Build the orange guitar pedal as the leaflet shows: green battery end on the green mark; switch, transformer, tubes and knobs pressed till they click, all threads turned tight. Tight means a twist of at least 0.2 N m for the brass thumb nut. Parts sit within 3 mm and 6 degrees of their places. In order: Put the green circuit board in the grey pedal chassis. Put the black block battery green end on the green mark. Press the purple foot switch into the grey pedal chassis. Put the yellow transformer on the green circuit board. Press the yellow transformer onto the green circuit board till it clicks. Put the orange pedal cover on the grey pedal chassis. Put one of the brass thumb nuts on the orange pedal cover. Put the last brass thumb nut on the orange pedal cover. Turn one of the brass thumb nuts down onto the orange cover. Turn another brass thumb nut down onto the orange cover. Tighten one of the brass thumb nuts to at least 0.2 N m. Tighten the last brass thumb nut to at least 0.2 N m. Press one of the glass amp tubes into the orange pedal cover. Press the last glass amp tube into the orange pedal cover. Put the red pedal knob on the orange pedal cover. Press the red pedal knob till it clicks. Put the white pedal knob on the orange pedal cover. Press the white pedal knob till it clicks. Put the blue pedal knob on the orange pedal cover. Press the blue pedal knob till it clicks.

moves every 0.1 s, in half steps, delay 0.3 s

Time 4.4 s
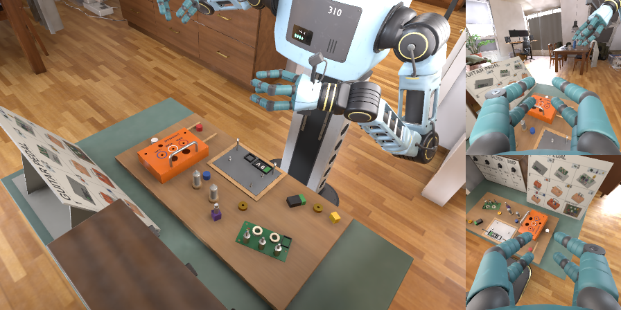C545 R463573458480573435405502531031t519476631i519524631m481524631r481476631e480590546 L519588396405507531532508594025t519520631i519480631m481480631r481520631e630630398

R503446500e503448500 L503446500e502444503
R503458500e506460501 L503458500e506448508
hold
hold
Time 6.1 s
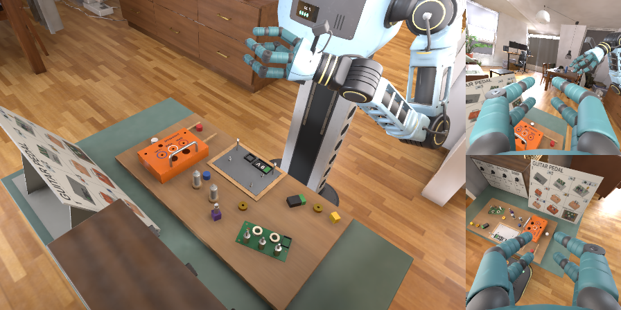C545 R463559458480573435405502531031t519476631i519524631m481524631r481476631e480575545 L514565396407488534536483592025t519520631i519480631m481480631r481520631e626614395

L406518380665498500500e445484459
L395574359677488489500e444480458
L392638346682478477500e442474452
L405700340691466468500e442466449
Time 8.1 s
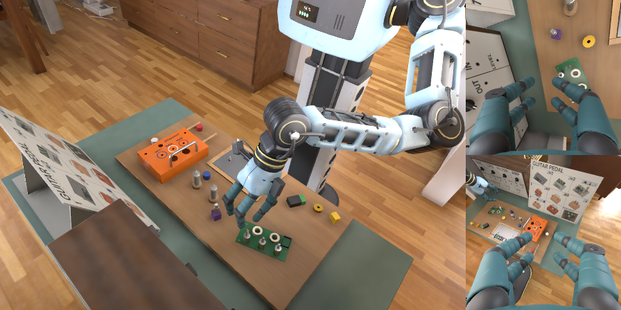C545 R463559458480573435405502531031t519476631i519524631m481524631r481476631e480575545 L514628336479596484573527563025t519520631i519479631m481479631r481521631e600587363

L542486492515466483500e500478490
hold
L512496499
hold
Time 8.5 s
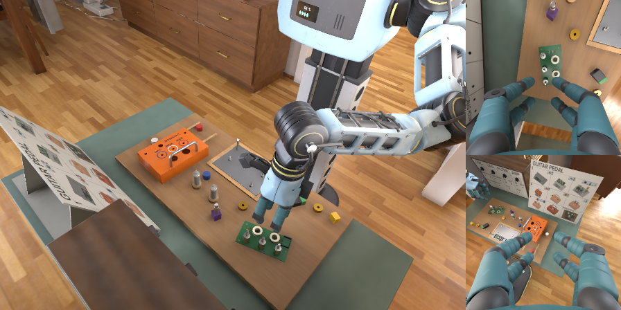C545 R463559458480573435405502531031t519476631i519524631m481524631r481476631e480575545 L527625334497600498547504588025t519520631i519479631m481479631r481521631e601580358

hold
L503498500
hold
hold
R506498498499500498500
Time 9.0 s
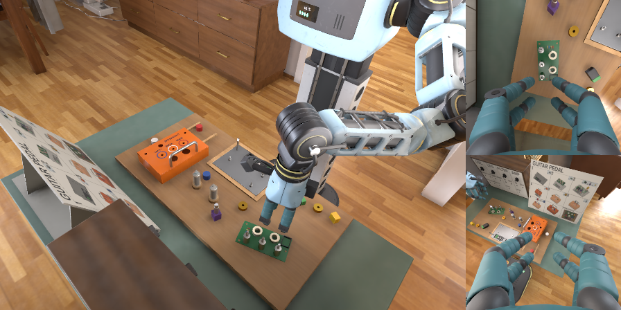C545 R463559458480573435405502531031t519476631i519524631m481524631r481476631e480575545 L529624334500600500542500591025t519520631i519479631m481479631r481521631e601579358

R511500491494502489500
R521500478487502477500
R534500463478506462500
R550498451471508444500
R564492439464510422500
R577482432459514400500
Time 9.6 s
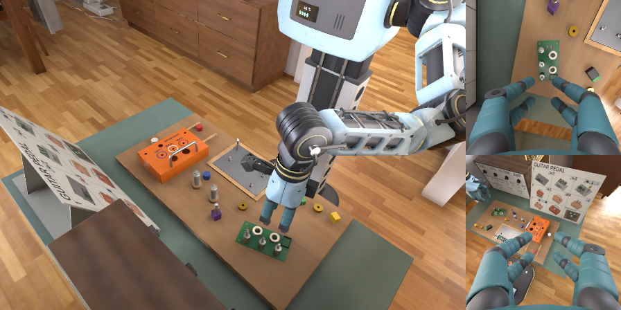C545 R464559457482573434405505532031t519476631i519524631m481524631r481476631e480575545 L529624334500600500542500591025t519520631i519479631m481479631r481521631e601579358

R584466426458516375500
R587450427461518350500
R581432431467516325500e510530490
R566414438474514302500e513534490
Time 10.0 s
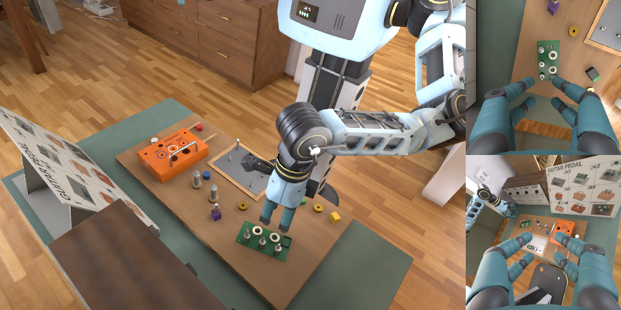C545 R474558448505562422418547532031t519476631i519524631m481524631r481476631e480578544 L529624334500600500542500591025t519520631i519479631m481479631r481521631e601579358

R539402446484508281500e515538486
R504400454495500263500e516544482
R465412459502490247500e520546480
R425436460508478235500e520548480
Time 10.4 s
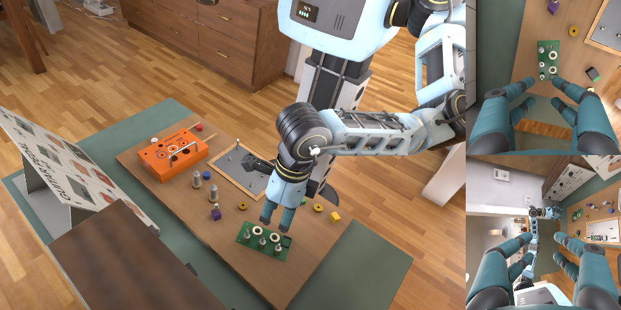C545 R488548436537526411490597524031t519476631i519524631m481524631r481476631e481582543 L529624334500600500542500591025t519520631i519479631m481479631r481521631e601579358

R391476455512470226500e520548477
R369528450511462222500
R366586442508460219500
R379644437505462221500e524544476
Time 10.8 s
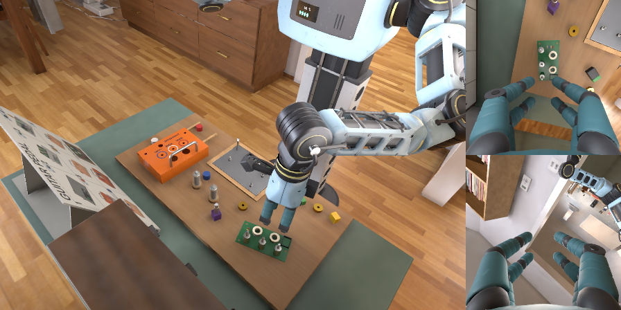C545 R486532428536470412591532527031t519476631i519524631m481524631r481476631e484588540 L529624334500600500542500591025t519520631i519479631m481479631r481521631e601579358

R410696433505468227500e524540476
R448738437506480236500e523538474
R488764446515498250500e517532474
R520770464529516281500e508526471
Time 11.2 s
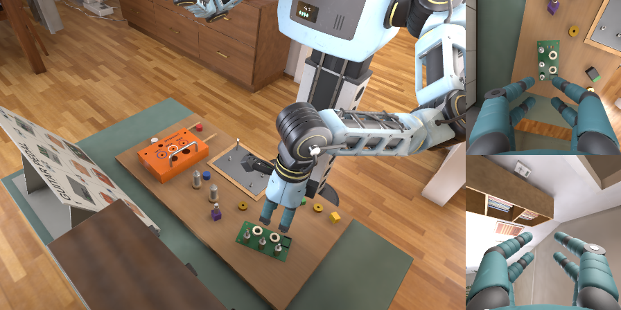C545 R466537421495453412546421540031t519476631i519524631m481524631r481476631e487595536 L529624334500600500542500591025t519520631i519479631m481479631r481521631e601579358

R537750489545528327500e498518471
R541714514557532374500e489510470
R537676532562530413500e484506470
R533640543560526438500e482504471
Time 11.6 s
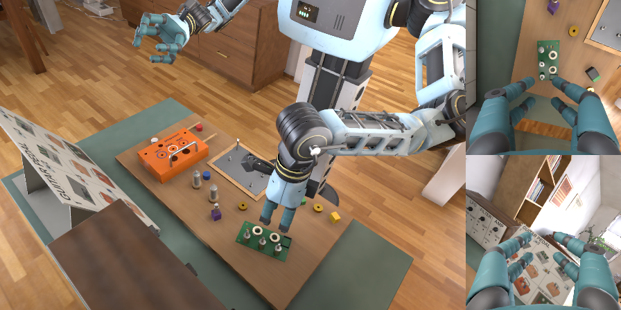C545 R457580409460503408417456535031t519476631i519524631m481524631r481476631e491601532 L529624334500600500542500591025t519520631i519479631m481479631r481521631e601579358

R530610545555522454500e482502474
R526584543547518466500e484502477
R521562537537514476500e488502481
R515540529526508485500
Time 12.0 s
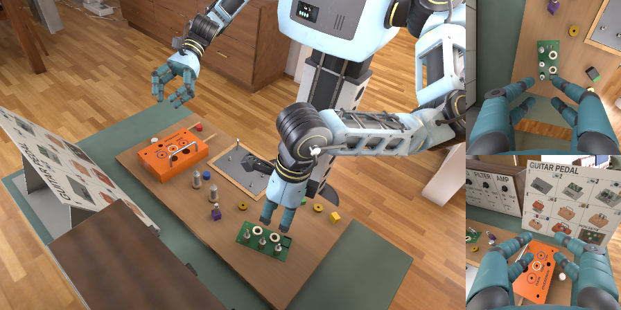C545 R462613413462553424410497543031t519476631i519524631m481524631r481476631e490603528 L529624334500600500542500591025t519520631i519479631m481479631r481521631e601579358

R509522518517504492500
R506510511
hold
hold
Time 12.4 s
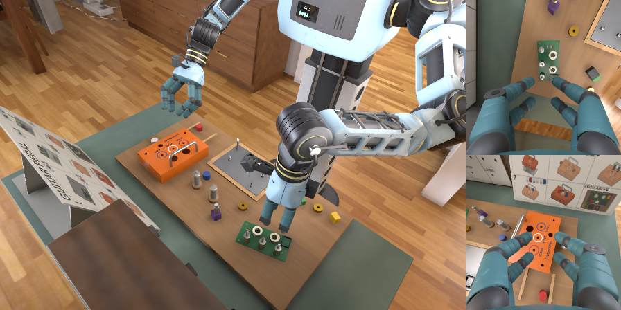C545 R466625419466574441414501550031t519476631i519524631m481524631r481476631e488603526 L529624334500600500542500591025t519520631i519479631m481479631r481521631e601579358

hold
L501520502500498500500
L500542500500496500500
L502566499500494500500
